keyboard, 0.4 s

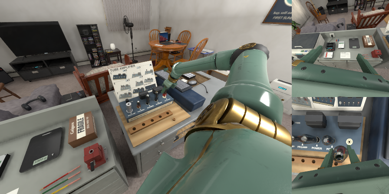R 144 439 600, -25 93 25, 71 0 70, 41. L -503 46 -219, -51 55 66, 86 32 40, 110. Base. Head -50 40. Camera 605, 0 64 77, 100 0 0

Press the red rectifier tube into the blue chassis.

R> d13 f24 w40 q3 j1 x10
